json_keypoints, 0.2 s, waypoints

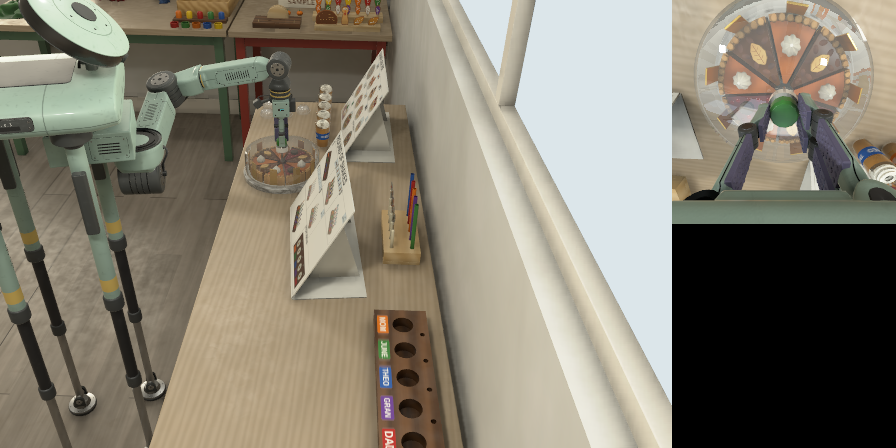R 651 261 132, 0 0 -100, 13 99 0, 32. Base. Camera 369 -1531 1045, 21 80 -57, 97 -24 2
{"arm": {"points": [651.2, 261.5, 252.3, 648.0, 235.6, 132.3, 654.9, 287.1, 132.3]}, "base": [0.0, 0.0, 0.000]}

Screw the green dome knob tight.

{"arm": {"points": [651.2, 261.5, 252.3, 647.3, 230.6, 132.4, 655.6, 292.1, 132.3]}}
